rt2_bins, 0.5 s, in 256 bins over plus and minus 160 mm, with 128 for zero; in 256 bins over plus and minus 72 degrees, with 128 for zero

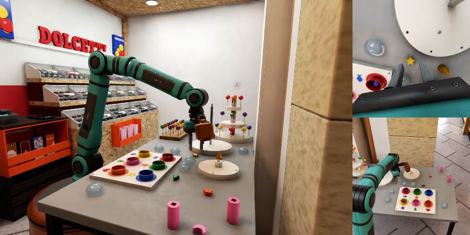R 707 197 828, 0 0 -100, 67 75 0, 39. Camera 1222 -545 1101, -64 75 -15, 76 65 1

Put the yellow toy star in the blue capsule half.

0 128 128 112 128 128 133 164
